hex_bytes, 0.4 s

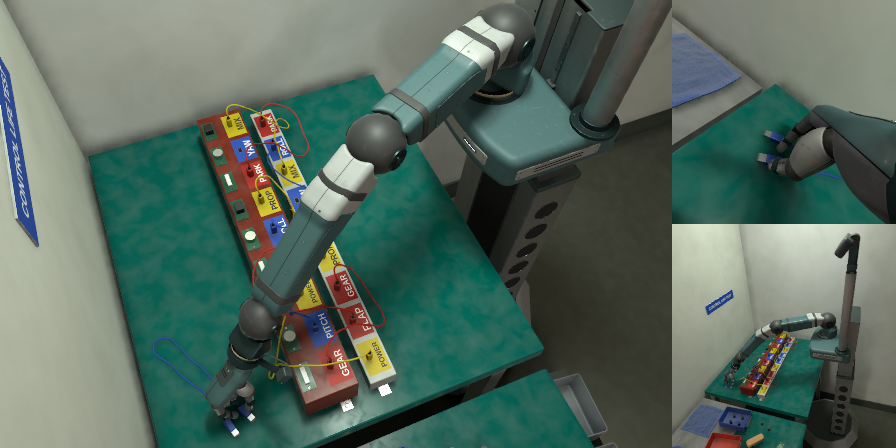R -182 1204 371, 19 97 -13, -87 11 -47, 6, tips 15 32 125, 16 61 125, 6 44 75. Base. Camera 1226, 0 83 55, 100 0 0

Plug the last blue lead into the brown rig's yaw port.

7D67AD827800800800EFB800800800800800800800800800800800800
